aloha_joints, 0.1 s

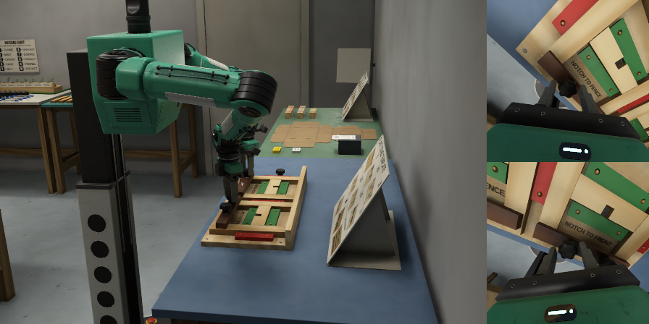R joints 86 13 -125 123 -116 63 -97, 330 -22 82, 1 1 -100, 57 -82 0, 46. L joints 48 63 -87 134 52 -79 114, 334 254 83, 0 0 -100, 64 -77 0, 46. Torso joints 797. Base. Camera 679 -1617 681, -18 94 -29, 98 18 -3
[0.833, 1.100, -1.518, 2.343, 0.899, -1.378, 1.996, 0.42, 1.499, 0.219, -2.187, 2.149, -2.028, 1.092, -1.686, 0.42, 0.797, 0.000, 0.000, 0.000]

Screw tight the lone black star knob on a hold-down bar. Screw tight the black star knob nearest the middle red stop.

[0.783, 1.098, -1.460, 2.343, 0.894, -1.398, 2.478, 0.20, 1.578, 0.157, -2.261, 2.150, -2.006, 1.007, -2.120, 0.20, 0.797, 0.000, 0.000, 0.000]
